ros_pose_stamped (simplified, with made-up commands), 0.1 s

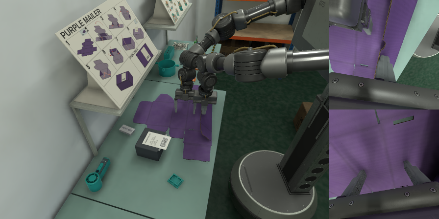R 613 -104 17, 6 34 -94, -99 16 0, 90. L 522 -37 71, 0 0 -100, -99 16 0, 0. Base. Camera 670 771 841, 5 -73 -68, -100 -2 -5
right_pose: {position: {x: 0.6135, y: -0.1040, z: 0.0173}, orientation: {x: -0.639, y: 0.749, z: 0.114, w: 0.134}}
right_gripper: {position: 0.0898}
left_pose: {position: {x: 0.5219, y: -0.0374, z: 0.0713}, orientation: {x: 0.649, y: -0.761, z: -0.002, w: 0.001}}
left_gripper: {position: 0.0000}
base: {forward: 0.0000, left: 0.0000, turn_left: 0.000}

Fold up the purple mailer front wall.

right_pose: {position: {x: 0.6123, y: -0.1033, z: 0.0052}, orientation: {x: -0.640, y: 0.749, z: 0.112, w: 0.132}}
left_pose: {position: {x: 0.5261, y: -0.0375, z: 0.0692}, orientation: {x: 0.649, y: -0.761, z: 0.000, w: -0.001}}
left_gripper: {position: 0.0003}
